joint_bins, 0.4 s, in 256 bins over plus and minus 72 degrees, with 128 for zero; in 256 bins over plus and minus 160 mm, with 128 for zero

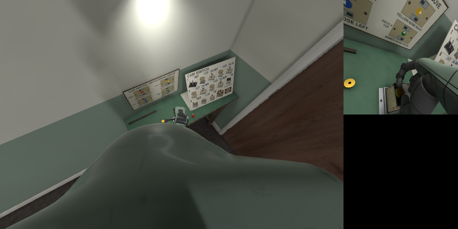R joints 25 -8 102 5 -56 -9, 501 -156 72, 3 -1 -100, 95 -31 3, 0, tips 9 42 128, 36 70 130, 8 54 84, -13 50 74. Torso joints 805. Camera 92 -14 965, 44 -10 -89, -22 -98 0

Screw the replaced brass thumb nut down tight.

128 128 128 128 128 128 0 132 127 128 127 128 128 128 128 128 128 128 128 128
